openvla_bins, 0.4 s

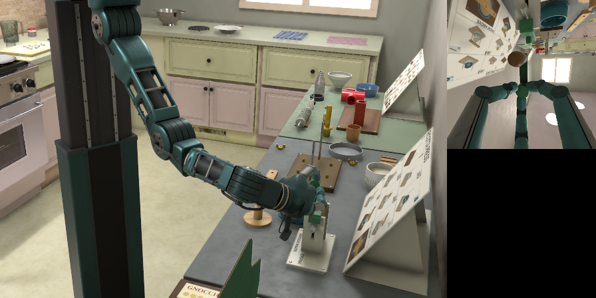R 216 88 1186, 54 -15 83, -65 -71 29, 19, tips 0 -16 152, 16 9 152, -16 9 152. Base. Camera 1658, 2 -92 -40

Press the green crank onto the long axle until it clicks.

127 158 141 128 128 128 7 128 128 128 128 128 128 128 129 128 128 128 128
